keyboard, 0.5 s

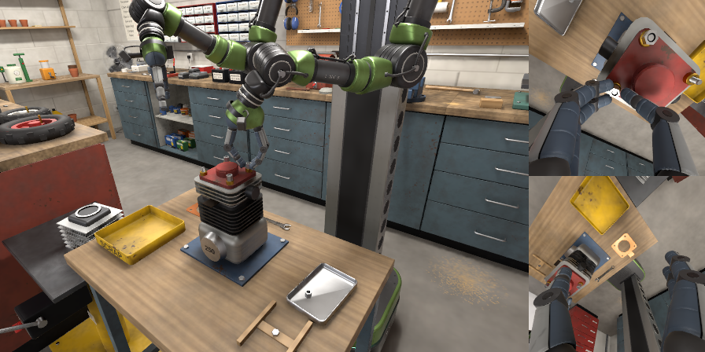R -282 164 834, 0 100 0, -28 0 96, 126, tips 0 -75 146, 12 74 147, -12 74 147. L -52 295 689, 0 100 -4, -99 0 13, 10, tips 0 14 145, 12 -13 146, -12 -14 145. Base. Camera 549, -2 44 90, 100 4 0

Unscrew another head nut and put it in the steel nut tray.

L> d4 w2 k5 e54 j4 z8 thumb 0 2 1 index 0 -1 1 middle 0 1 1
